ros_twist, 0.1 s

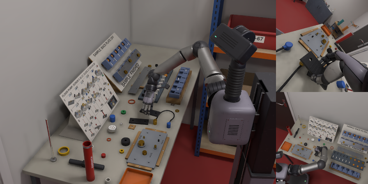R 391 -332 73, -1 1 -100, 34 94 0, 39, tips 13 11 105, 18 63 105, 3 63 105, -11 61 102. Base. Camera 400 1149 1126, 3 -85 -53, -100 -4 0

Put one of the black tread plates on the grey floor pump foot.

twist: {linear: {x: -0.044, y: 0.232, z: -0.031}, angular: {x: 0.05, y: 0.03, z: 0.25}}
gripper: {position: 0.025}
thumb: {thumb_x: -0.016, thumb_y: 0.006, thumb_z: 0.001}
index: {index_x: 0.000, index_y: 0.000, index_z: 0.000}
middle: {middle_x: 0.000, middle_y: 0.000, middle_z: 0.000}
ring: {ring_x: 0.000, ring_y: 0.000, ring_z: 0.000}
cmd_vel: {linear: {x: 0.000, y: 0.000}, angular: {z: 0.00}}
